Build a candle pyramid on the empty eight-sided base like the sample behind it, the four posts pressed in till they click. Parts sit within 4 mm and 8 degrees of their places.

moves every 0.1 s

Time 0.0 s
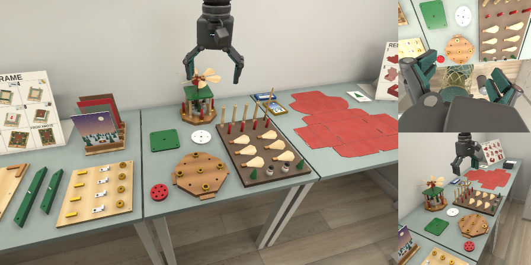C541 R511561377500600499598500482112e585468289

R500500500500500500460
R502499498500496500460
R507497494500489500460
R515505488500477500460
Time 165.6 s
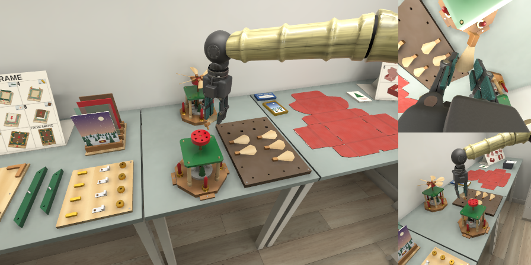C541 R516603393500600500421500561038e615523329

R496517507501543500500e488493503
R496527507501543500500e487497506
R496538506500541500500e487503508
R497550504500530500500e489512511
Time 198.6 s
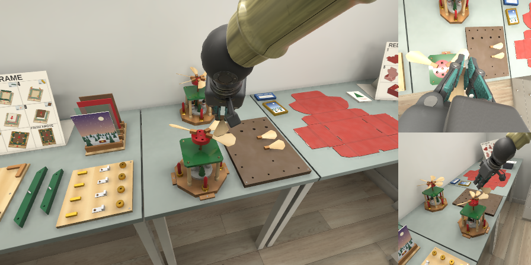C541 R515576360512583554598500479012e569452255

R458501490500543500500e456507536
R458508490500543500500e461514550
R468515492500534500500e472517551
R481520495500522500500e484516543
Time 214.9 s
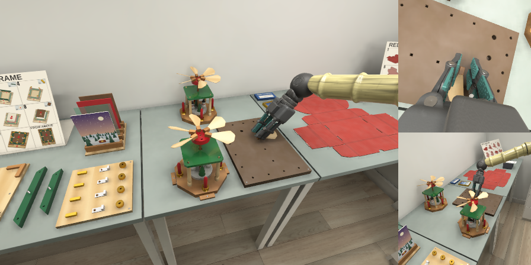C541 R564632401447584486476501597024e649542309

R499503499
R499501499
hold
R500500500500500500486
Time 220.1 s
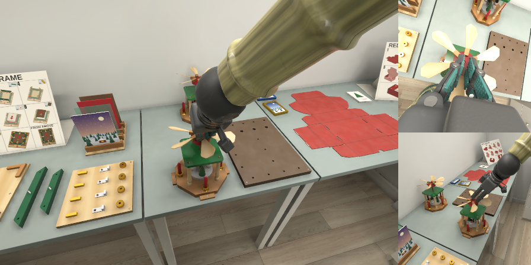C541 R504588353489582556598499520012e568453262

R500506499500499500500e511504511
R500506500e510505512
Re513505512
R499501501499500500500e516506512
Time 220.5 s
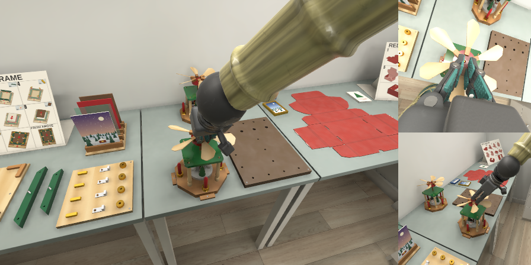C541 R504590353488582556598500521012e573456266

R500500501498500500500e517507512
Re516507510
R500499500499500499500
hold
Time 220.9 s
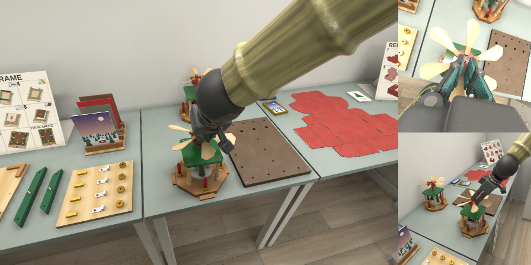C541 R504590353489583554598499521012e579458270

R499500500500500500500
R499500500
hold
hold
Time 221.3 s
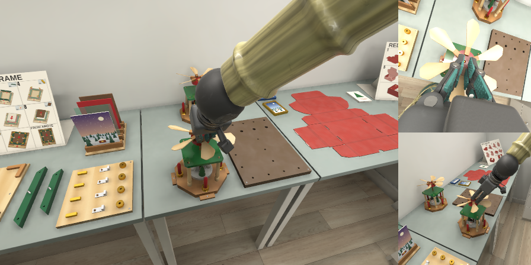C541 R504590353489583554598500521012e579458270

hold
hold
R500500500500500500507
hold
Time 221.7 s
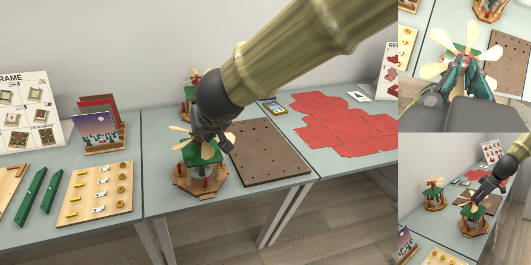C541 R504590353489583554598500521019e579458270

hold
hold
R500499500e504502501
R500493499e518505504
R500485499e532510506
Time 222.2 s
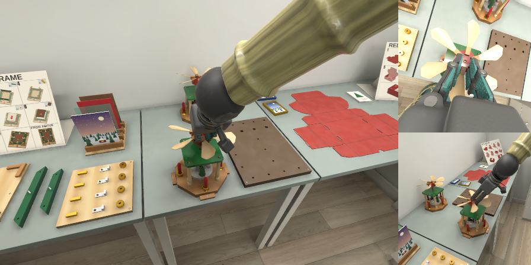C541 R504589353489583554598499521019e582459271

R501477497e544514507
R501471494500500500540e551519507
R502463488500500500540e555521504
R503458483500500500540e552521498
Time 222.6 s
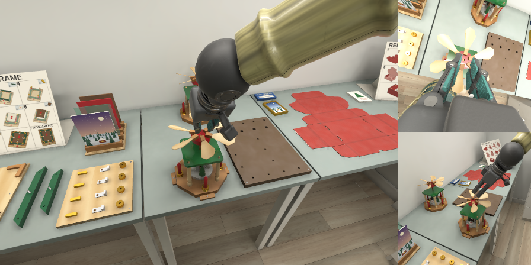C541 R504576350489583554598499521031e603466273

R504458482500500500540e542517494
R503464485500500500535e528510489
R501475490e517506492
R500485494e511505499
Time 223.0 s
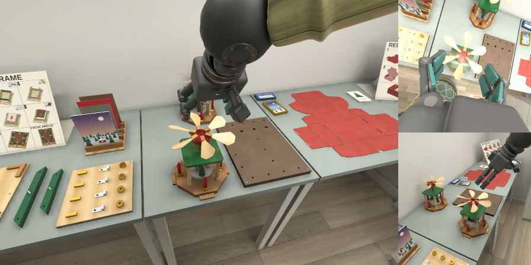C541 R506561344489583555598499521091e616471269

R500494497e506504502
Re502502501
R499500500
hold
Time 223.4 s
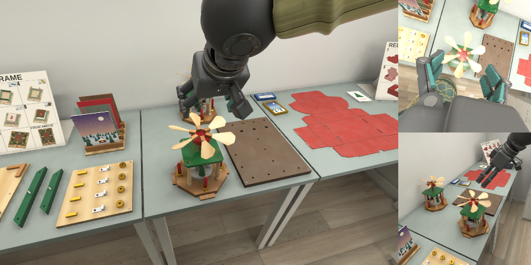C541 R506559343489583555598499521090e618472270

hold
hold
hold
hold
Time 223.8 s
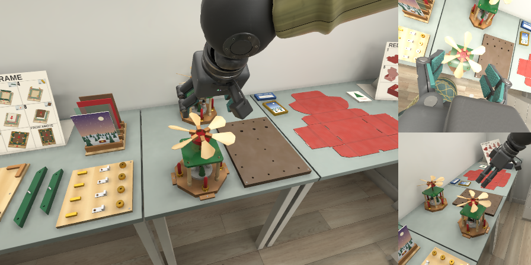C541 R506559343489583555598499521090e618472270

hold
hold
hold
hold
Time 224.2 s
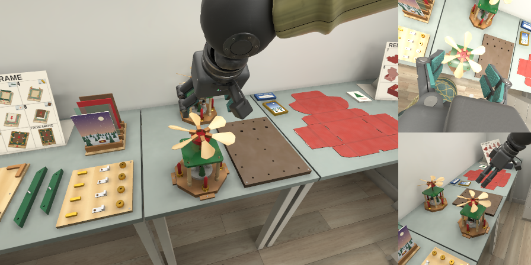C541 R506559343489583555598499521090e618472270

done
